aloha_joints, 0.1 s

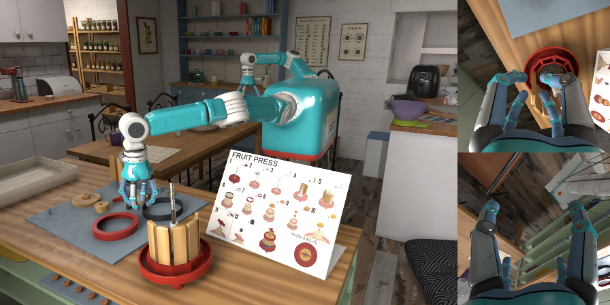R joints 103 78 -82 115 -67 90 147, 394 -281 318, 0 0 -100, 0 100 0, 126, tips 0 -73 123, 72 0 123, 0 72 123, -72 0 123. L joints 17 102 -40 40 -64 84 -119, 223 833 206, 1 0 -100, 39 -92 0, 32, tips 0 23 123, 23 0 123, 0 -22 123, -22 0 123. Torso joints 514. Base. Camera -384 1484 632, 43 -85 -31, -89 -45 0
[0.299, 1.773, -0.700, 0.696, -1.110, 1.467, -2.084, 0.25, 0.000, 0.023, 0.123, 0.023, 0.000, 0.123, 0.000, -0.022, 0.123, -0.022, 0.000, 0.123, 1.792, 1.361, -1.429, 2.002, -1.168, 1.571, 2.572, 1.00, 0.000, -0.073, 0.123, 0.072, 0.000, 0.123, 0.000, 0.072, 0.123, -0.072, 0.000, 0.123, 0.514, 0.000, 0.000, 0.000]

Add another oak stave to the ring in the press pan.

[0.408, 1.751, -0.691, 0.821, -1.219, 1.477, -1.892, 0.25, 0.000, 0.023, 0.123, 0.023, 0.000, 0.123, 0.000, -0.023, 0.123, -0.023, 0.000, 0.123, 1.792, 1.360, -1.429, 2.000, -1.168, 1.571, 2.571, 1.00, 0.000, -0.073, 0.123, 0.072, 0.000, 0.123, 0.000, 0.072, 0.123, -0.072, 0.000, 0.123, 0.514, 0.000, 0.000, 0.000]
